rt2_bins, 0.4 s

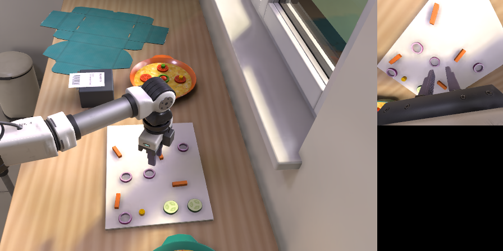R 772 -93 79, 0 0 -100, 34 94 0, 27. Base. Camera 802 -685 815, 6 70 -71, 100 1 10

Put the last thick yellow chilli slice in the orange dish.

0 117 55 122 129 127 131 191 128 128 128
